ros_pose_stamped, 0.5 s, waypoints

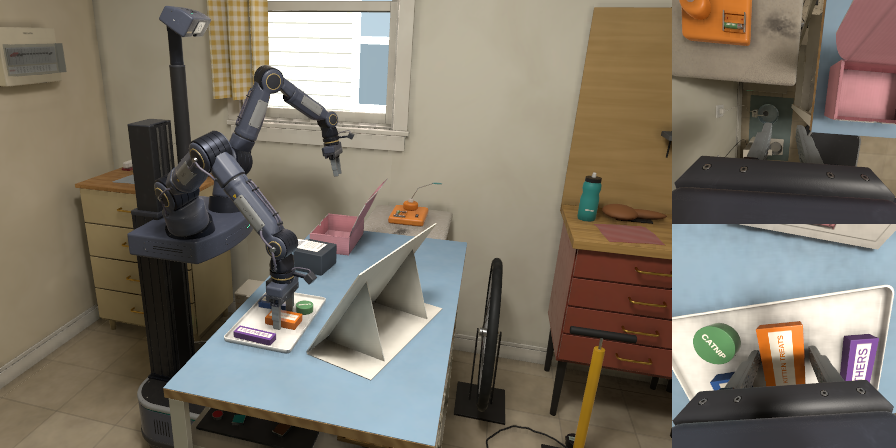R 505 -415 18, 0 0 -100, -7 -100 0, 69. L 400 478 211, 21 0 -98, 0 -100 0, 34. Base. Camera 1003 -1628 776, -26 90 -34, 96 28 1
right_pose: {position: {x: 0.5050, y: -0.4145, z: 0.0182}, orientation: {x: -0.999, y: 0.037, z: 0.001, w: 0.000}}
right_gripper: {position: 0.0691}
left_pose: {position: {x: 0.3999, y: 0.4777, z: 0.2110}, orientation: {x: 0.995, y: -0.002, z: 0.104, w: 0.000}}
left_gripper: {position: 0.0340}
base: {forward: 0.0000, left: 0.0000, turn_left: 0.000}

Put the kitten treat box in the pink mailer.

right_pose: {position: {x: 0.5058, y: -0.4146, z: 0.0191}, orientation: {x: -0.999, y: 0.037, z: 0.000, w: 0.000}}
right_gripper: {position: 0.0411}
left_pose: {position: {x: 0.3999, y: 0.4778, z: 0.2114}, orientation: {x: 0.995, y: -0.002, z: 0.104, w: 0.000}}
base: {forward: 0.0001, left: 0.0001, turn_left: 0.000}
